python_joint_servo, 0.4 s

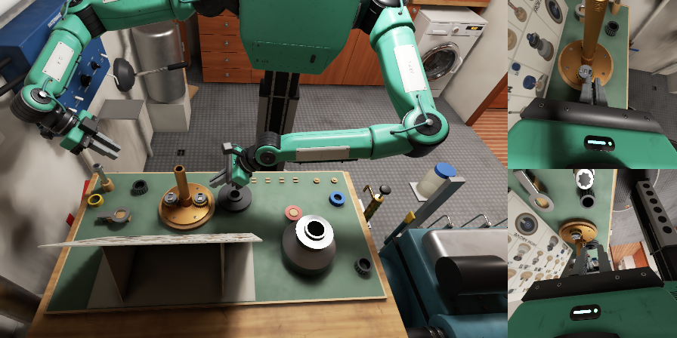R joints 13 78 -21 94 -63 84 -94, 461 -479 1098, -9 63 -77, -99 -13 0, 20. L joints 69 12 -101 98 -121 33 13, 479 -195 1023, 8 -71 -70, -99 -13 1, 5. Torso joints 835. Base. Camera 980 -78 1685, -65 0 -76, -7 100 6
right.servo_j([0.226, 1.358, -0.366, 1.636, -1.096, 1.474, -1.642])
right.gripper.move(0.020)
left.servo_j([1.207, 0.216, -1.756, 1.708, -2.117, 0.581, 0.220])
left.gripper.move(0.005)
torso.move(0.835)
base.move(0.000, 0.000, 0.000)

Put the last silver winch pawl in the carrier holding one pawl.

right.servo_j([0.226, 1.358, -0.366, 1.637, -1.096, 1.473, -1.641])
left.servo_j([1.193, 0.172, -1.763, 1.647, -2.119, 0.563, 0.211])
left.gripper.move(0.000)
